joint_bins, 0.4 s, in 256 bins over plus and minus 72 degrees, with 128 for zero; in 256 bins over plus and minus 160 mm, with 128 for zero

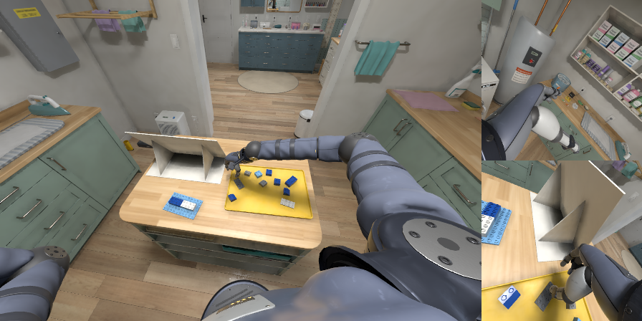R joints 68 46 -94 92 52 -37 41, 586 -178 99, -2 6 -100, 92 38 0, 29, tips 16 16 124, 15 77 126, 7 43 74, -10 40 66, -21 39 60. L joints 53 16 32 133 -31 -102 64, 414 560 570, 89 35 -29, 38 -93 4, 96, tips 15 12 123, 21 -106 124, 4 -106 125, -13 -107 122, -28 -104 102. Torso joints 865. Base. Head -23 47. Camera 123 -31 706, 63 -26 -74, -38 -92 0

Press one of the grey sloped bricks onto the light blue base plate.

132 136 121 115 182 143 52 78 128 128 128 128 128 128 128 128 128 128 128 128 128 128 128 128 128 128 128 128 128 128 255 128 128 128 128 128 128 128 128 128 128 128 128 128 128 128 128 128 128 128 128 128
